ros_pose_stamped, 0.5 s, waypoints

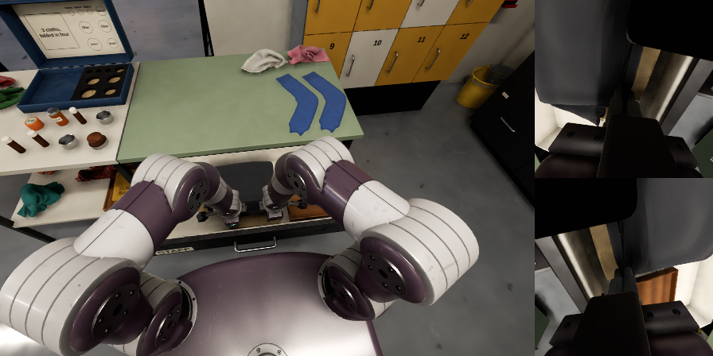R 358 -75 82, 25 0 -97, 97 0 25, 5. L 360 56 81, 25 -1 -97, -97 0 -25, 10. Base. Head -8 58. Camera 10 -10 864, 52 -7 -85, -14 -99 0
right_pose: {position: {x: 0.3579, y: -0.0746, z: 0.0817}, orientation: {x: 0.703, y: 0.700, z: 0.089, w: 0.089}}
right_gripper: {position: 0.0053}
left_pose: {position: {x: 0.3605, y: 0.0559, z: 0.0807}, orientation: {x: -0.702, y: 0.701, z: -0.093, w: 0.089}}
left_gripper: {position: 0.0103}
base: {forward: 0.0000, left: 0.0000, turn_left: 0.000}
head: {pan: -0.141, tilt: 1.011}

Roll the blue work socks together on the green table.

right_pose: {position: {x: 0.3557, y: -0.0743, z: 0.0746}, orientation: {x: 0.703, y: 0.700, z: 0.088, w: 0.088}}
right_gripper: {position: 0.0302}
left_pose: {position: {x: 0.3589, y: 0.0563, z: 0.0739}, orientation: {x: -0.701, y: 0.701, z: -0.093, w: 0.089}}
left_gripper: {position: 0.0303}
base: {forward: 0.0002, left: 0.0000, turn_left: 0.000}
